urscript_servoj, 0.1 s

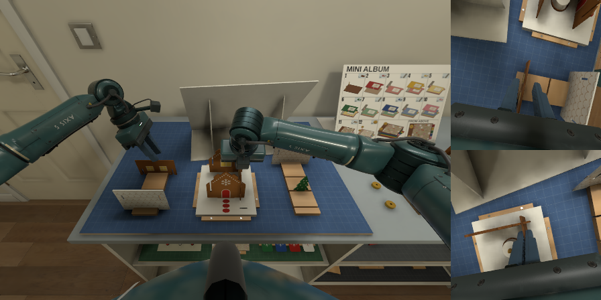R joints 72 22 -80 100 -125 91 75, 493 -44 84, 34 0 -94, -1 -100 0, 2. L joints 66 44 -60 83 -91 91 -56, 520 217 105, -4 -34 -94, -100 1 4, 24. Torso joints 368. Base. Head 0 43. Camera 112 0 502, 73 0 -68, 0 -100 0
servoj([1.2522, 0.3895, -1.3936, 1.7504, -2.1848, 1.5875, 1.3073]) # right
rq_move(251) # right
servoj([1.1449, 0.7633, -1.0430, 1.4411, -1.5901, 1.5889, -0.9710]) # left
rq_move(199) # left
set_torso([0.368])
set_base([0.000, 0.000, 0.0000])
set_head([0.0003, 0.7499])

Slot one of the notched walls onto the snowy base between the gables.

servoj([1.2512, 0.3897, -1.3948, 1.7503, -2.1860, 1.5861, 1.3078]) # right
rq_move(223) # right
servoj([1.1453, 0.7627, -1.0430, 1.4399, -1.5900, 1.5893, -0.9715]) # left
set_head([0.0025, 0.7491])
